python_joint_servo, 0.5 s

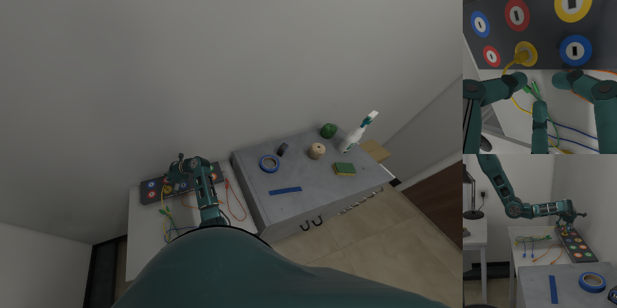R joints -3 20 80 55 -69 128, 539 168 119, 3 41 -91, -58 -74 -35, 33, tips 0 -25 152, 21 12 152, -22 13 152. Torso joints 772. Base. Camera 103 -17 860, 59 -14 -79, -23 -97 0
arm.servo_j([-0.053, 0.344, 1.390, 0.955, -1.213, 2.232])
arm.gripper.move(0.033)
arm.move_thumb(0.000, -0.025, 0.152)
arm.move_index(0.021, 0.012, 0.152)
arm.move_middle(-0.022, 0.013, 0.152)
torso.move(0.772)
base.move(0.000, 0.000, 0.000)

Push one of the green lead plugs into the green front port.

arm.servo_j([-0.057, 0.303, 1.462, 0.944, -1.366, 1.905])
arm.move_thumb(0.000, -0.026, 0.152)
